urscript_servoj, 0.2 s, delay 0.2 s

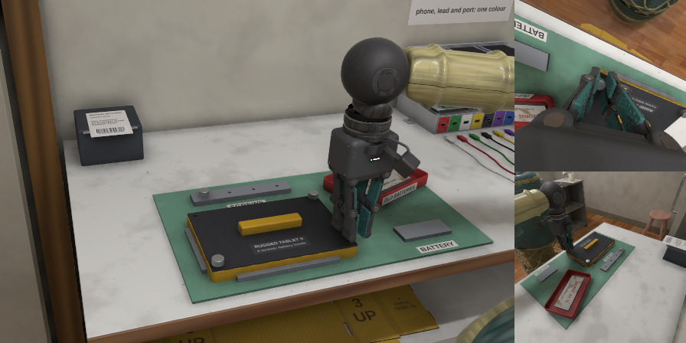R joints 104 45 93 123 -74 -95 -107, 572 -97 62, 0 0 -100, -12 99 0, 13. Torso joints 393. Camera -31 285 513, 82 -31 -47, -33 -94 5
servoj([1.8198, 0.7790, 1.6240, 2.1545, -1.2925, -1.6585, -1.8708])
rq_move(226)
set_torso([0.393])

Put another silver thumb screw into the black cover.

servoj([1.7698, 0.7737, 1.6744, 2.1590, -1.3128, -1.6921, -2.6527])
rq_move(239)
